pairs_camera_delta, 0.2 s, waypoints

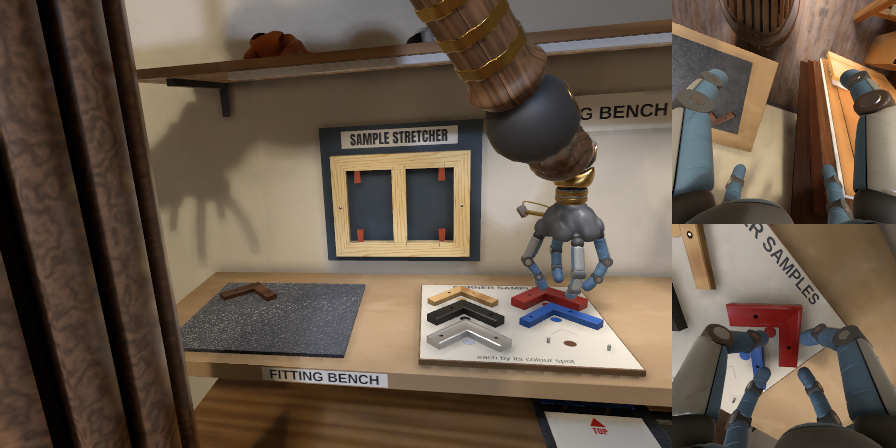R 497 128 963, 6 96 25, 98 -1 -19, 67, tips 0 -43 179, 44 0 179, 1 44 179, -43 -1 179. L -521 -78 914, 6 97 25, -59 24 -77, 195, tips 0 110 179, 110 0 179, 0 -110 179, -110 0 179. Base. Camera 465, -7 -97 -25

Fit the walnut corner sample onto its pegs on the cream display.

R: position x=-80 y=-11 z=+17 rotation rx=+0.2 ry=+0.1 rz=+0.0 grip=+1 thumb thumb_x=+0 thumb_y=-1 thumb_z=+0 index index_x=+0 index_y=+0 index_z=+0 middle middle_x=+0 middle_y=-1 middle_z=+0 ring ring_x=+0 ring_y=+0 ring_z=+0 | L: position x=+0 y=+0 z=+0 rotation rx=+0.1 ry=-0.3 rz=-0.1 | base forward=+0 left=+0 turn_left=+0.0
